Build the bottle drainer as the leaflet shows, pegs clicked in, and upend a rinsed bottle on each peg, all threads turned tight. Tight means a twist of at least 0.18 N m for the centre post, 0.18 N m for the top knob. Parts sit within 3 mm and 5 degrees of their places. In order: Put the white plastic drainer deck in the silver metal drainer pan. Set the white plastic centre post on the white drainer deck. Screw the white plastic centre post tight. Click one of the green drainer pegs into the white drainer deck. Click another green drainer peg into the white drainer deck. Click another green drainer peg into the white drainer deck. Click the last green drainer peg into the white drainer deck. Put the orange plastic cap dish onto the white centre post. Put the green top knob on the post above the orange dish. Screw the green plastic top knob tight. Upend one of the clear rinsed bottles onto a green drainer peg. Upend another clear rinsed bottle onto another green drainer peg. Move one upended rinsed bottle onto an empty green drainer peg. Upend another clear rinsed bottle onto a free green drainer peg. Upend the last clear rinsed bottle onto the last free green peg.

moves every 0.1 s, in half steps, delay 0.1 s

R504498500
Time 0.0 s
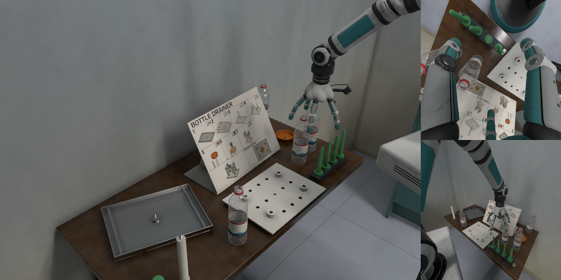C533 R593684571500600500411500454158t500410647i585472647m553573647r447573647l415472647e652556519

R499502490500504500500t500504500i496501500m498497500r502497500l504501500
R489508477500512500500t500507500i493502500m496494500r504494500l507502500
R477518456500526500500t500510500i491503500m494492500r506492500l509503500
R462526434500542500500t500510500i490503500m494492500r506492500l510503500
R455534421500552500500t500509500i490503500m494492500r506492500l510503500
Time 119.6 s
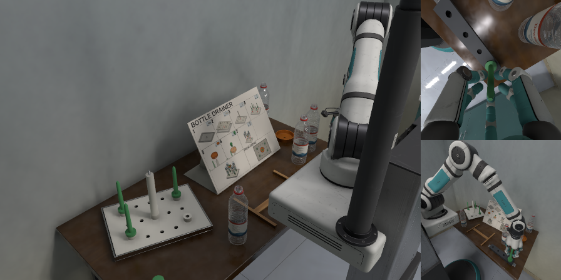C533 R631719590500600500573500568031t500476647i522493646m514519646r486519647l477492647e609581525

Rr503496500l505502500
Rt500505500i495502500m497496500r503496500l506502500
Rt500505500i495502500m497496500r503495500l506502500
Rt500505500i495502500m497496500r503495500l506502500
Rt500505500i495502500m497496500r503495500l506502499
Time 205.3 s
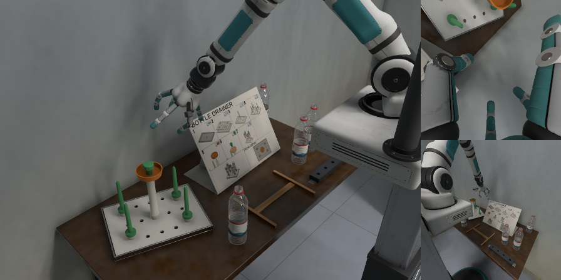C533 R461664547443579521449445566099t500438647i613464629m533545647r467546647l388464629e561539511

R544476598565484503500t500505500
R541478592564488499500i499501501m499498500r502497500
R539478590564492493500i500501500m501500500r500500501l499500499
R539476590565494486500r499500500
R538476588566498482500i501500499m501501500r499501500
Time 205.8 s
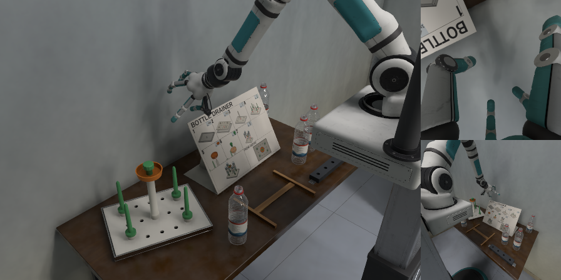C533 R471657573439558554441421518094t500444647i612464630m532544647r468545647l388464630e564538515

R540476586566502478500l498499498
R544476583565506472500
R550476581565510466500
R557478574562514463500l500500499
R564478565558518461500
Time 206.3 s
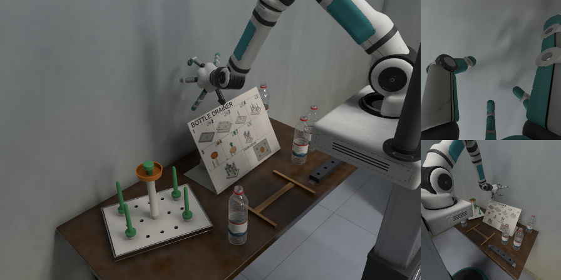C533 R483650597452529583422443476096t500444647i613464629m533545647r467545647l387463629e560543521

R575478556551522458500
R582478547545524456500
R587480534537524457500l500500501
R579484523528522465500
R558486511517514476500l500500501
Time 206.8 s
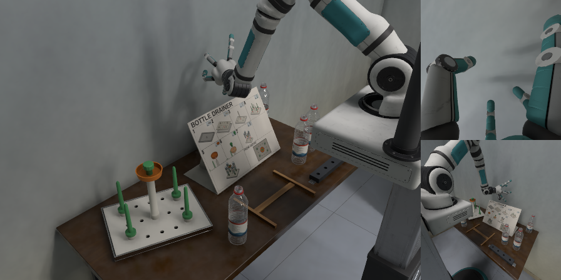C533 R505644610477505597403490477096t500444647i613464629m533545647r467545647l387463629e558549527

R535492506509508487500
R516496502
R506498499502502500500l499500499
hold
R502500500
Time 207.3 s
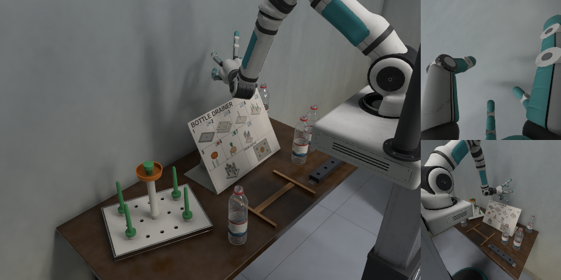C533 R511642612482500598402501482096t500444647i613464629m533545647r467545647l388464630e558549528

B499501500
Rl498499498 B495504500
B489508500
B483512500
Rl499500499 B478517500
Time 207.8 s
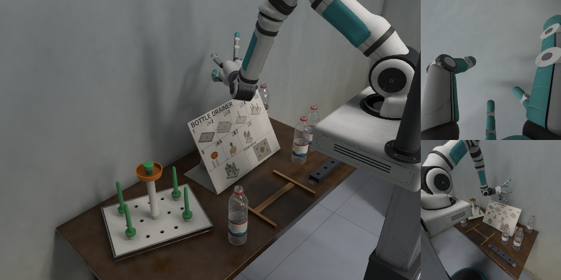C533 R511643608483500598402500483096t500444647i613464629m533545647r467545647l387463629e559550525

B473521500
B468524500
B464527500
B460530500
Rl498499498 B457532500
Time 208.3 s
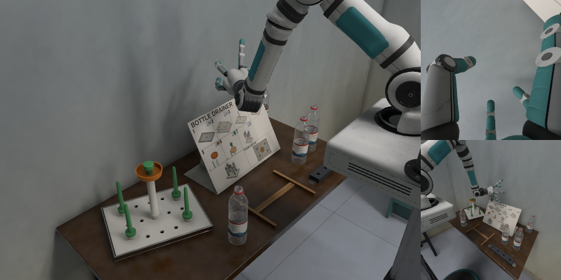C533 R515642587483500598402500483096t500444647i613464629m533545647r467545647l389464631e562549506

B456534500
B455535500
B454535500
B454535500
B455534500
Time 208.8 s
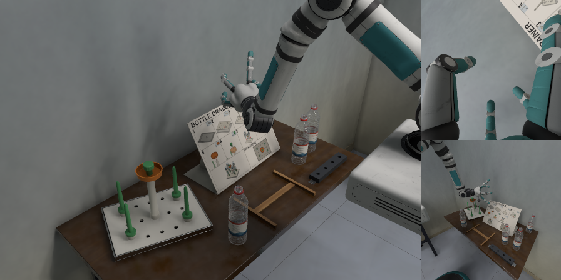C533 R519643555483500598402500483096t500444647i613464629m533545647r467545647l387463629e566550475

B457532500
B460530500
B463528500
B467525500
B471522500
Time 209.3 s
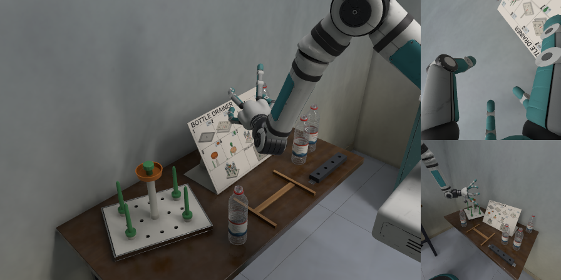C533 R524643528483500598402500483096t500444647i613464629m533545647r467545647l387463629e571550447

B476518500
B482514500
B488510500
B494505500
hold
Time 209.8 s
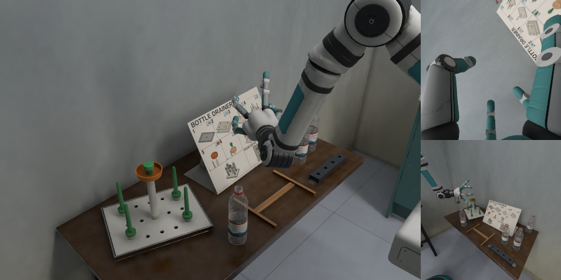C533 R526642514483500598402500483096t500444647i613464629m533545647r467545647l387463629e573550432

hold
hold
hold
hold
hold
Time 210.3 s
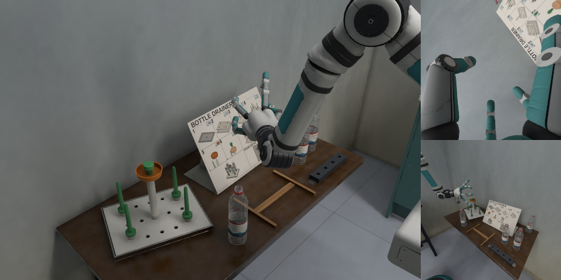C533 R526643515483500598402500483096t500444647i613464629m533545647r467545647l387463629e573550431

hold
hold
R509508511
R517518524500502500500
R525534543500506500500
R533546561500508500500
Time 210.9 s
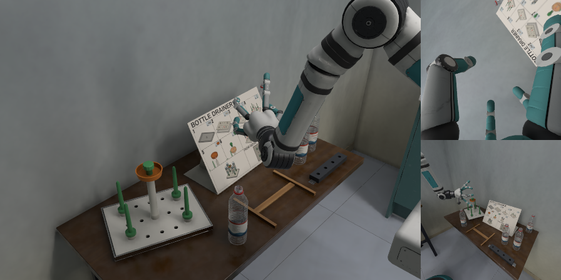C533 R527645517483500599401500483096t500444647i613464629m533545647r467545647l387463629e573551433

R540556568500510500500
R544560569500512502500
R544562565500514502500
R546562563500514500500
R547564559500516500500
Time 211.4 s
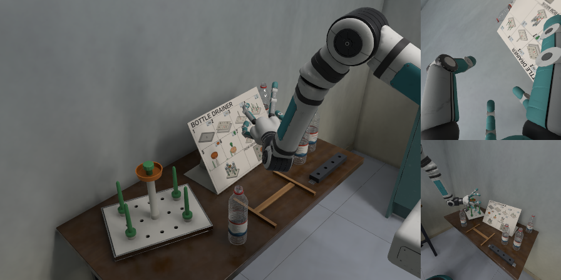C533 R537660535494500600400500494096t500444647i613464629m533545647r467545647l387463629e572567447

R549566557500516500500
R550568553498516500500
R552570548498518500500
R553572544500518500500
R555574540500516500500
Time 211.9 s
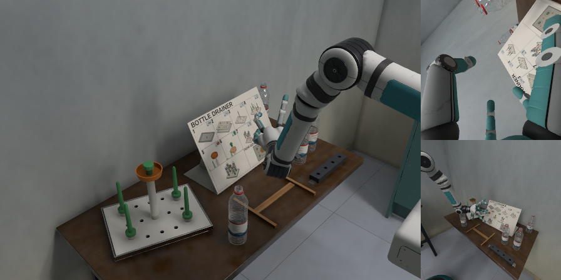C533 R551680551510500600400500510096t500444647i613464629m533545647r467545647l387463629e573587458

R555574538500516500500
R557574536500516500500
R556576532498514500500
R558576530498514502500
R555574526500514502500
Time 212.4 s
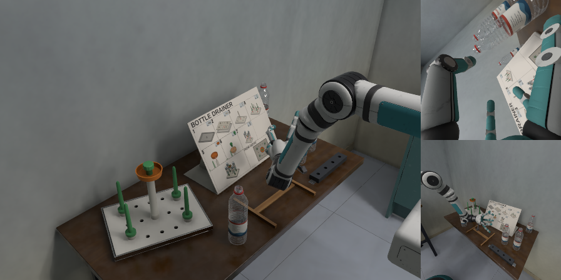C533 R566701562525500597403500525096t500444647i613464629m533545647r467545647l387463629e579610465

R553568522500510500500
R540552515500506500500
R525532511500504500500
R513514505
hold
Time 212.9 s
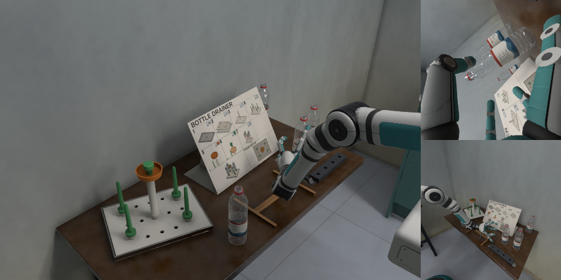C533 R578717568534499594406500534096t500444647i613464629m533545647r467545647l387463629e586630466

hold
hold
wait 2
R500498498
hold
hold
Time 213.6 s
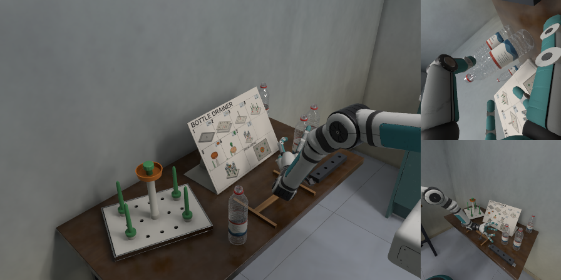C533 R578718568534500594406500534096t500444647i613464629m533545647r467545647l387463629e586630465

hold
R507498511
R515498526t500502500m499499500r501499500
R521498542t500505500m497496500r503496500
R524498554t500505500
R527498559t500505500m497496500r503496500
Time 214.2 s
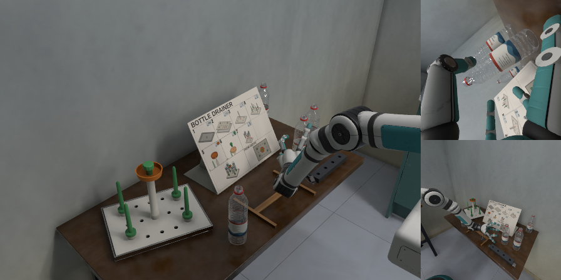C533 R580718573534500594406500534093t500446647i613464629m532544647r468544647l387463629e589633466

R525498556t500502500i499500501m499499500r501498500l501500501
R519498544t500503500i496501503m498498500r502498500l503501502
R514498531t500501500i500499500m499499500r501499500l501500500
R508498515t500503499i498500501m498498499r502498499l501500501
Rt500501500i502499498m499499500r501499500l498499498
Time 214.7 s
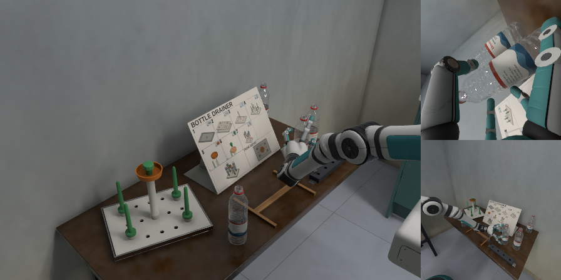C533 R586718587534500594406500534083t500451647i611464631m529540647r471540647l389464631e597645465

Ri501500499
Rt500501500m499499500r501499500
Rt500505500m497496500r503496500
hold
Rt500505500m497496500r503496500
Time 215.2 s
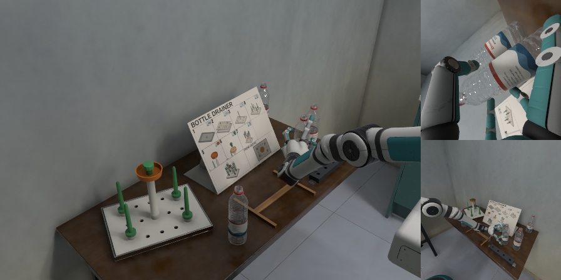C533 R586718588534500594406500534078t500453647i613463629m528538647r472538647l391464633e597645465

Rt500505500m497496500r503496500
Rt500505500m497496500r503496500l496499496
Rt500505500m497496500r503496500
Rt500505500m497496500r503496500
Rt500501500m500499500r500499500
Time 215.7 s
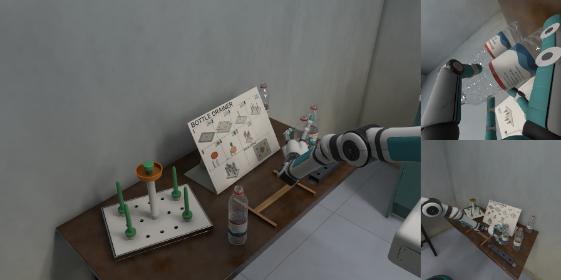C533 R586718588534500594406500534063t500461647i613463629m523532647r477533647l391464633e597645465

Rt500503499i497501502m499498499r501498499l497499498
Ri496501504l499500499
Rt500504499i496501504m498497499r502497499
Ri496501503l502501502
Rl504501503
hold
